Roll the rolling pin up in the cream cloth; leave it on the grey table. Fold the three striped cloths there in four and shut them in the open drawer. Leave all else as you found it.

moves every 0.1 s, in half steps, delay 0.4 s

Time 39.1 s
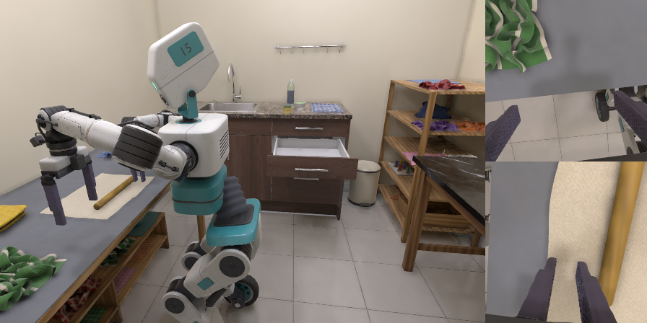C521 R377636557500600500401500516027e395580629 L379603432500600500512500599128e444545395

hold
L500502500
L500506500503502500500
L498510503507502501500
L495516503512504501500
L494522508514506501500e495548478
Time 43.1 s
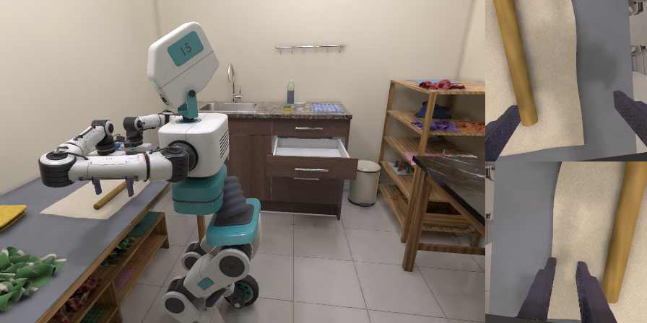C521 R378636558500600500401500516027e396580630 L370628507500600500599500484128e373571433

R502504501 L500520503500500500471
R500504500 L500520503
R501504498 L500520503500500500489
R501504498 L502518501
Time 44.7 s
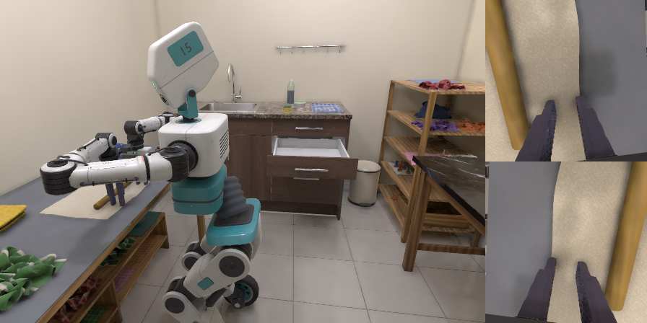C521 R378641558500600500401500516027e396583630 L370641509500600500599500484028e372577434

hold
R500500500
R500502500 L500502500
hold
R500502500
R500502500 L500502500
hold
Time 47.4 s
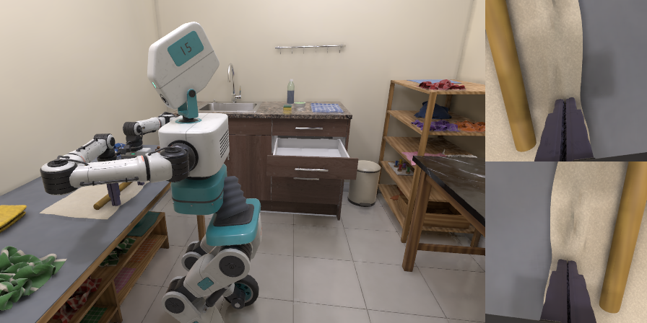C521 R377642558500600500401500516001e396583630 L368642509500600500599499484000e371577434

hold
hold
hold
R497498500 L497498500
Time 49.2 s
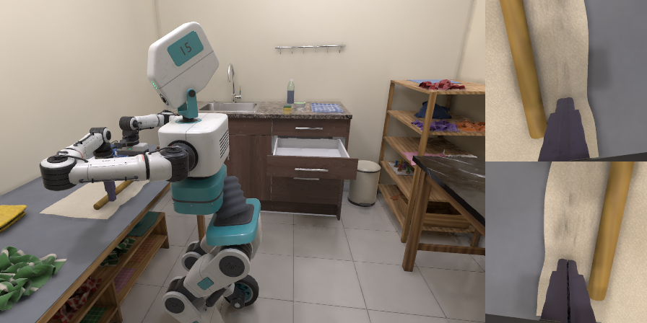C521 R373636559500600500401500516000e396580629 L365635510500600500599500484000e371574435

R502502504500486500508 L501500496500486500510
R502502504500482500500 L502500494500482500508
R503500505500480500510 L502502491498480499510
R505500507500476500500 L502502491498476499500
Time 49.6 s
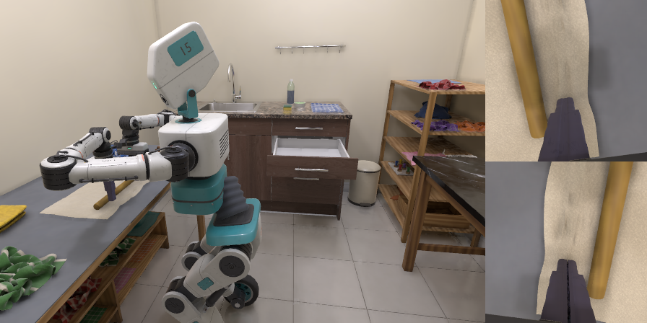C521 R373635559500600500401500515000e396580629 L365635510500600500599500485000e371574435

R505500507500474500512 L502500491500472500505
R505502507500470500500 L503500490500470500500
R505502507500468500506 L503500490500470500506
R505500509500468500500 L503502490500468500500
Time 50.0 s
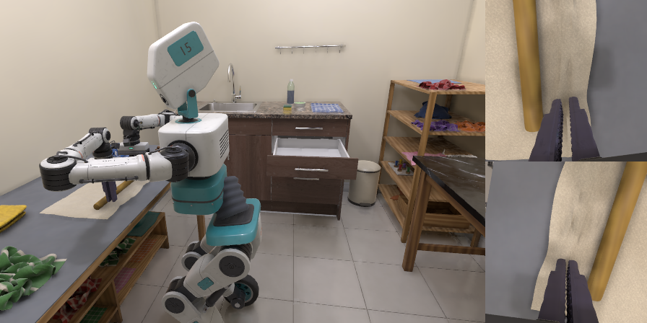C521 R374635560500600500400500501010e396580630 L365635508500600500600500499010e372574434

R505500509500466500506 L503502487500466500506
R505502509500464500500 L503502487500464500500e507492488
R505502509500464500506 L504500488500462500506
R507500511500462500500 L504500488500462500500
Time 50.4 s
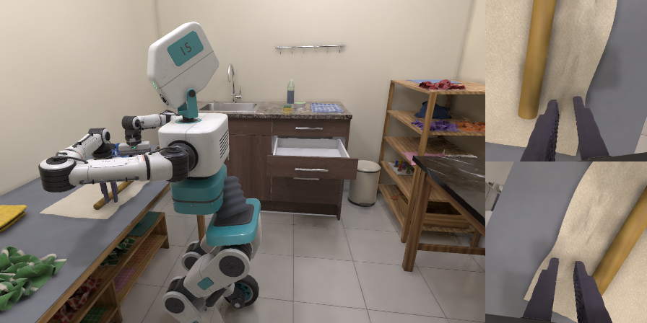C521 R375636561500600500402500481021e397581632 L366635506500600500598500519021e373574432

R507500511500462500506 L503500487500462500506
R507502511500462500500 L503502487500462500500
R507502511501462498506 L503502487500462500506
R505502509501462498500 L504502485500464500500
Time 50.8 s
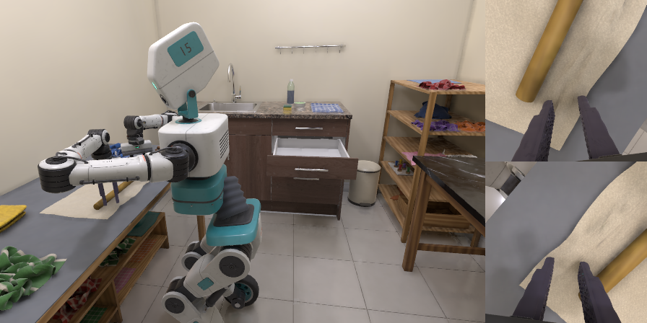C521 R376636564500600500412500452033e399582634 L367636503500600500588500548033e374573429

R507502508500464500505 L504502485500464500506
R507500508500464500500 L504500488500464500500
R505500509500466500505 L503500490498466499505
R505502509500468500500e510494510 L503502490498468499500
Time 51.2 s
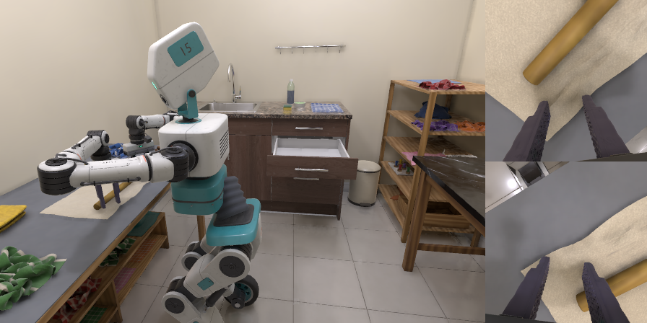C521 R378636566500600500430500429045e401583636 L367636500500600500570500571045e376573426

R505502509500470500505 L501502488500470500504
R505502507500472500500 L503502490500472500500
R503504505500474500503 L503504490500474500503
R503502505500476500500 L502502491500476500500
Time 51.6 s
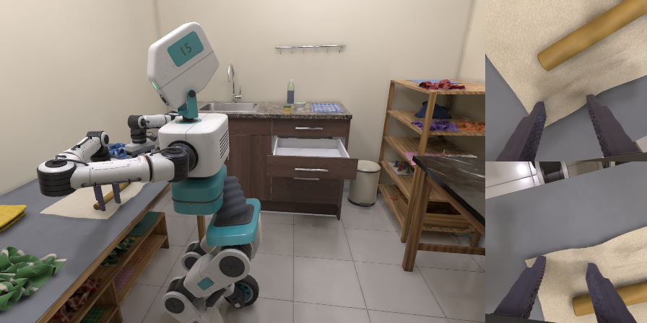C521 R379636568500600500448500414055e403583638 L368636498500600500552500586056e377573424

R503502505500480500500 L502502494500480500500
R503502505500484500500 L502502494500484500500
R502502504500486500503 L501502496500486500503
R502502501500490500500 L501502496500490500500
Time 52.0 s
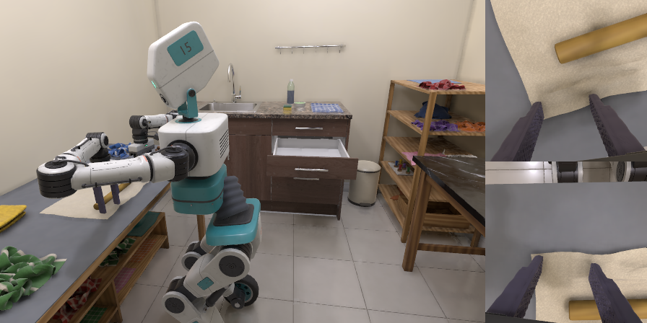C521 R380637569500600500468500405063e404583639 L368637496500600500532500595063e378573422

R502502501500494500500 L501502498500494500500e502494497
R502504501 L500504500
R500504500 L500504500
R500508500 L500508500
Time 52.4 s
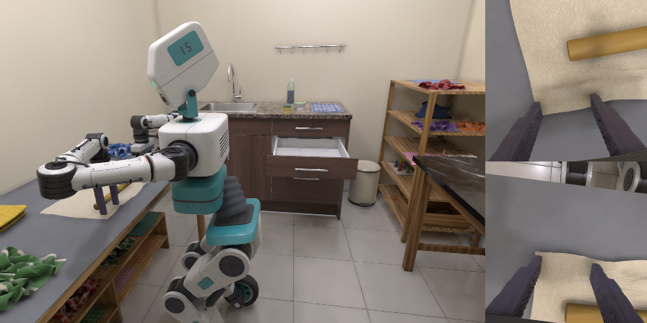C521 R381637570500600500482500402066e405583640 L369637494500600500518500598066e379573420

R500510500 L500510500
R500510500 L500510500
R500510500 L500510500
R500510500 L500510500
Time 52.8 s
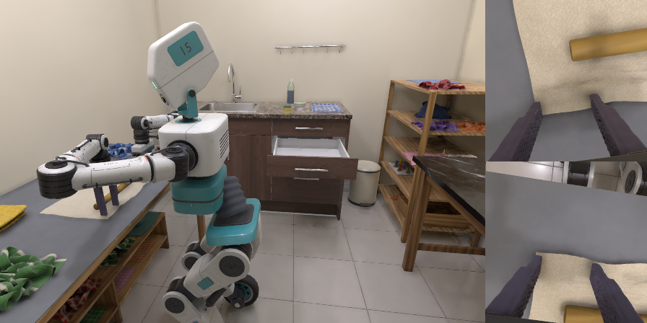C521 R381638571500600500484500401066e406584640 L369638494500600500516500599066e380573420

R500510500 L500510500
R500508500 L500508500
R500506500 L500506500
hold
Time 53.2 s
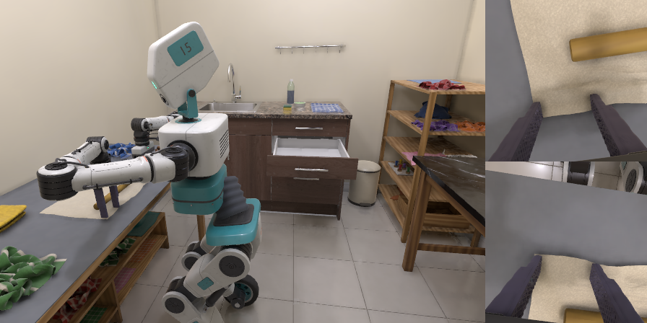C521 R381640570500600500484500401066e406585641 L369640494500600500516500599066e379574420

hold
R500502500500500500492 L500502500500500500492
L499502502
R500504500500500500492
L500502503500500500504
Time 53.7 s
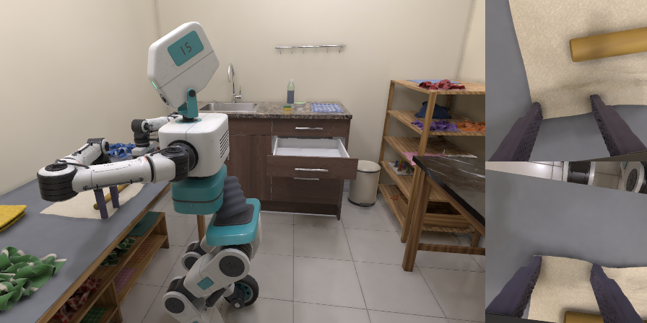C521 R381642570500600500484500401066e406586641 L369642494500600500516500599066e379575420

hold
L500502500
R500502497500500500494 L500502500501500498496
R498502496 L500502503
R499504494500500500494 L501502506500500500490
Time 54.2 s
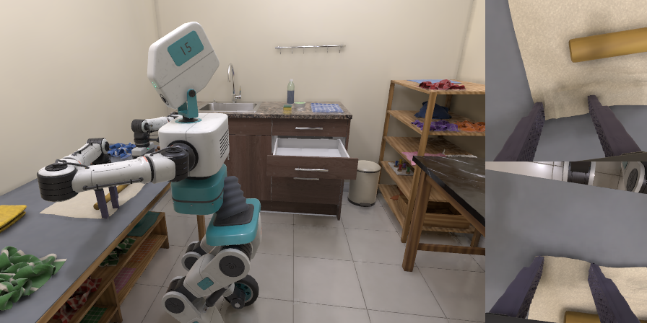C521 R381642570500600500484500401059e406586640 L369642494500600500516500599058e379575420

R498502493 L501502508
R498502493500500500495 L501502508500500500492
R499504492 L501502508
R499502492500500500494 L502502507500500500495
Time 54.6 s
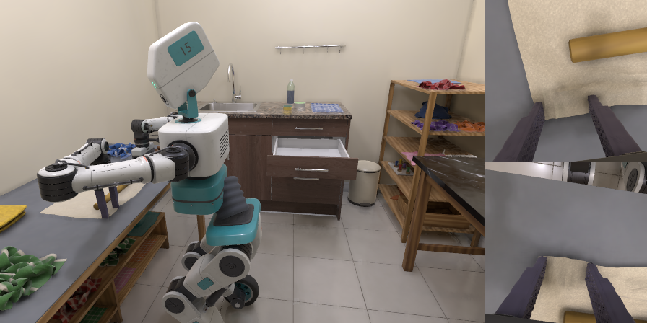C521 R381642570500600500484500401053e405586640 L369642494500600500516500599059e379575420

R499502492 L502502507
R498504493500500500494 L502502507501500498495
R499504492 L501502508
R498502493 L499502507
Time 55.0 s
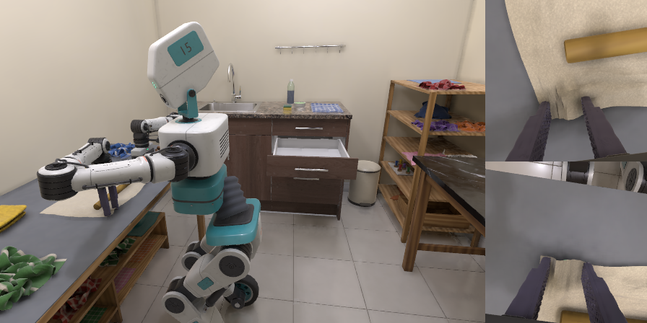C521 R381642569500600500484500401042e404586639 L369642496500600500516500599041e378575421

R498502493498500499503 L501502506500502500500
R499504494 L501502506
hold
hold
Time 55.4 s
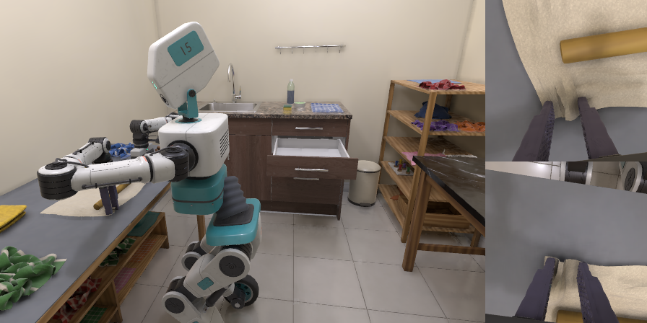C521 R380642568500600500484500401030e403586638 L369642497500600500515500599032e378575422

hold
hold
hold
R500502497500500500492 L502502501500500500494
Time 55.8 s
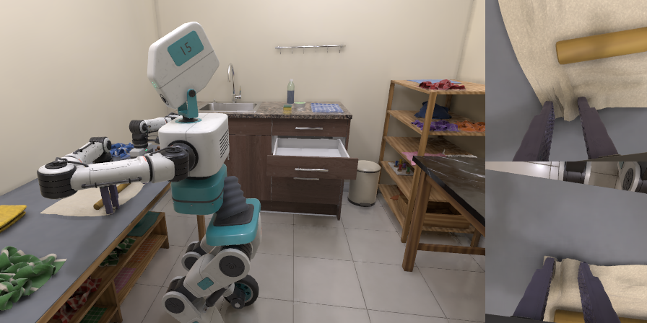C521 R380642567500600500484500401033e403586638 L369642498500600500516500599032e377575423

hold
hold
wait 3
R500504497500500500495 L500502503500500500494
L502502504
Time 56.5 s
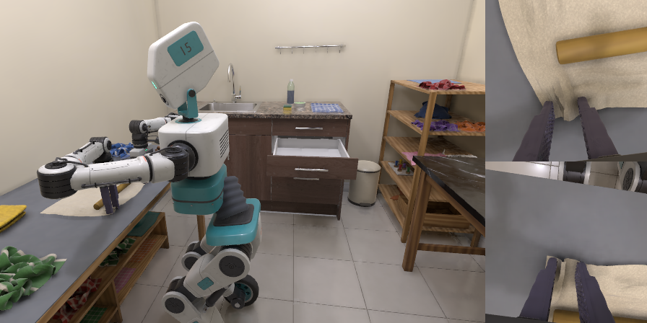C521 R380642566500600500484500401025e402586637 L369642498500600500516500599032e377575423

R499502494500500500494 L501502506500500500495
R498502493 L501502506
R498504493500500500494 L501502506501500498495
R499502492 L501502508
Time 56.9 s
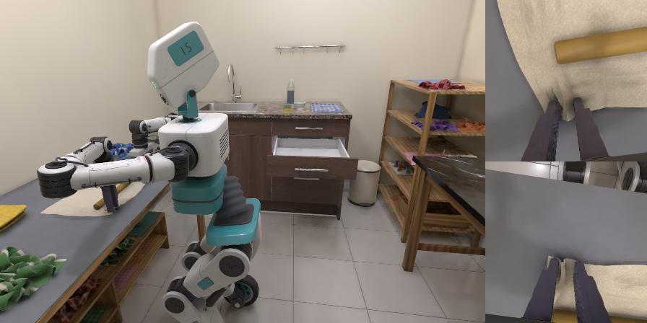C521 R380642566500600500484500401020e402586637 L370642498500600500516500599020e377575424

R499502492500500500496 L502502507500500500496
R499504492 L501502506
R498504493497500500495 L501502506500500500495
R499502492 L501502506
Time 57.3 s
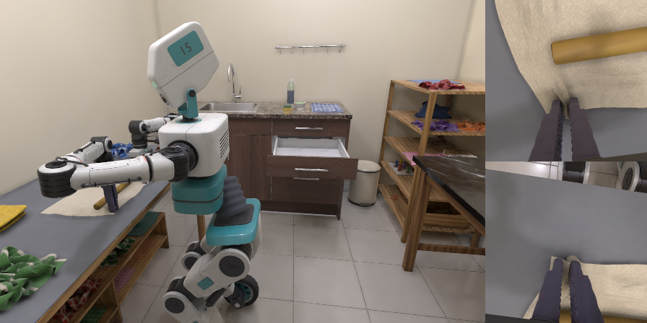C521 R380642565500600501484500401010e402586636 L370642499500600500516500599010e376575425

R499502492 L501502506
R499502492 L501502506
hold
hold
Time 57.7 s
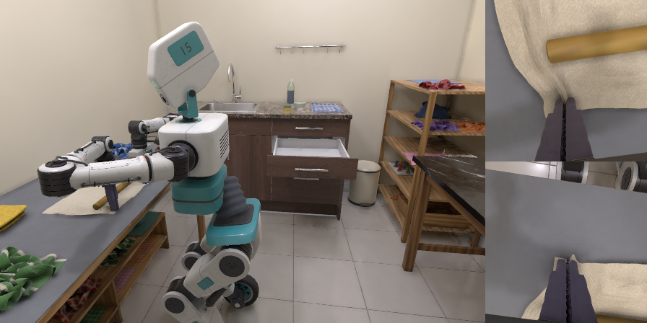C521 R380642564500600500484500401002e401586635 L370642501500600500516500599002e376575426

hold
hold
hold
R497498498 L498498503
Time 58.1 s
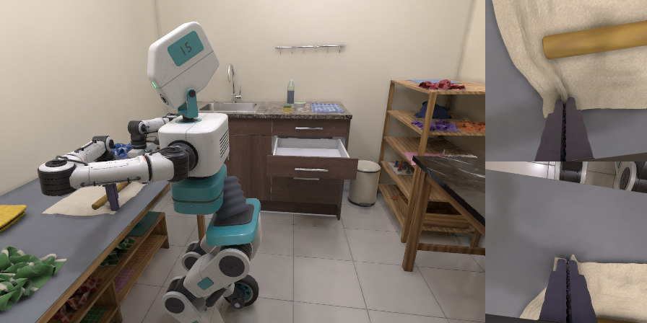C521 R380642563500600500484500401002e400586635 L370642501500600499516501599002e375575427

R494494498 L495494503
R493490499 L492488501
R493486502 L493484499
R490482503 L490484500
R490482503 L489482501
R489482501 L489480501
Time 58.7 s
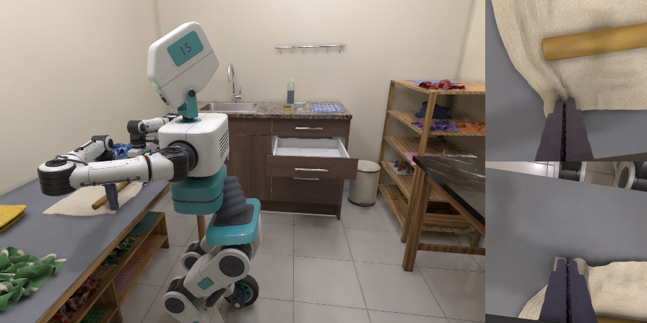C521 R379641563500600499484499401002e400586635 L370641502500600500516500599002e375574427

R488480503 L489480501
R489480504 L489482501
R490482503 L489484501
R490484503e497482498 L490484500
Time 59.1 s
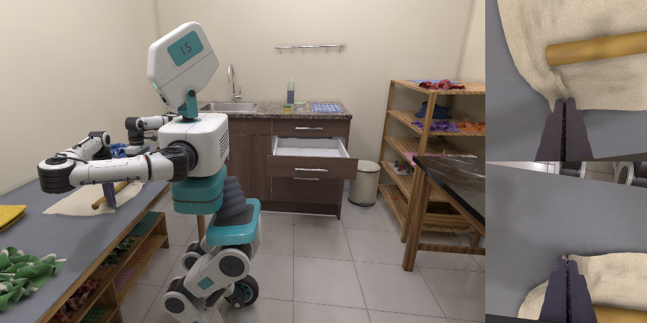C521 R377637564500600499484499401002e400584634 L368637502500600500516500599002e375573427

R490486503e501476498 L492484501
R493490502e500476500 L492488501e502488501
R496492502e501480498 L494492501
R497494500
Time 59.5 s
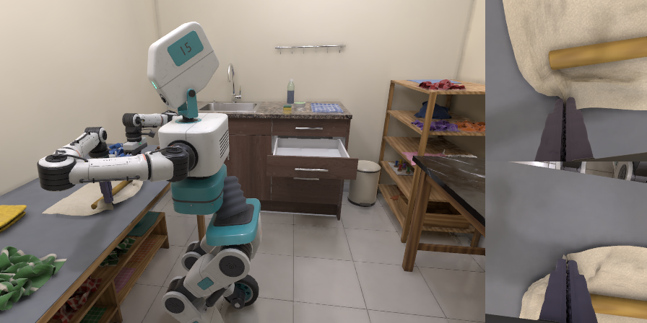C521 R375633564500600499484499401002e399582634 L365633502500600500516500599002e375571428

L500500500
hold
hold
hold
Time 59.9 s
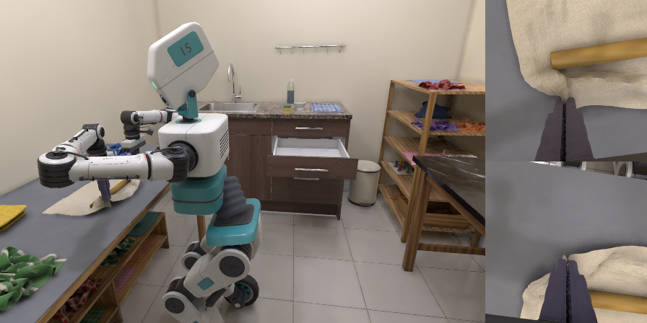C521 R373631565500600500484500401002e399577634 L363631502500600500516500599002e375569428

hold
R499498504 L497498498
R497496508501500498500 L494496495501500498500
R494496508500500497500 L492496494500500497500
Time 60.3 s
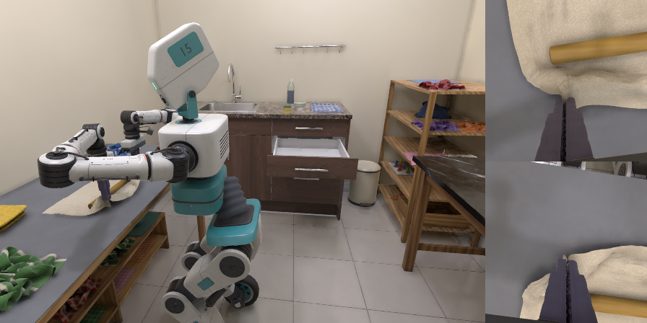C521 R373630565500600499484499401002e399577634 L363630502500600500516500599002e375569428

R494496508500500497500 L492496494500500497500
R494494511500500497500 L491494493500500497500
R491492511501500496500 L488494493498500496500
R490494510499500494500 L488494496498500496500
R489496507 L490496497498500496500
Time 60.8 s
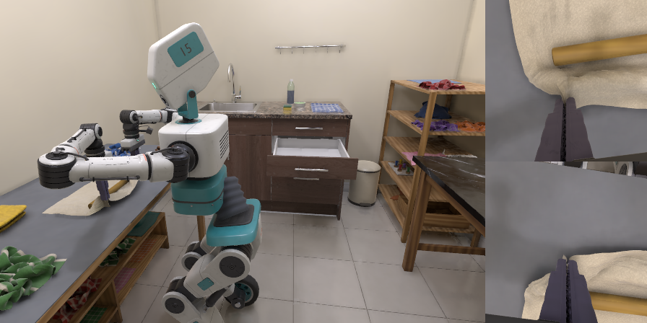C521 R373630566501600500484500401002e400576634 L363630502501600500516500599002e375569428

R488496506499500494500 L486496499499500494500
R485496503499500492500 L483496502501500493500
R481498505499500492500 L480496502499500492500
R478498505497500490500e492486488 L478496503497500490500
